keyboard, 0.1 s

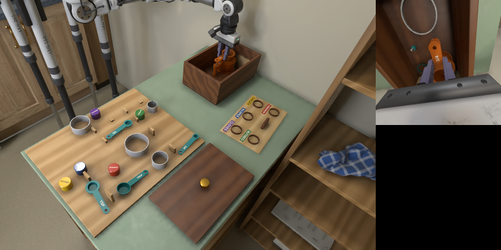R 204 661 997, 0 100 0, -73 0 68, 22. Base. Camera 770, 5 76 65, 100 -7 0

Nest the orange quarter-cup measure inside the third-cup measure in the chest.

> f2 x3
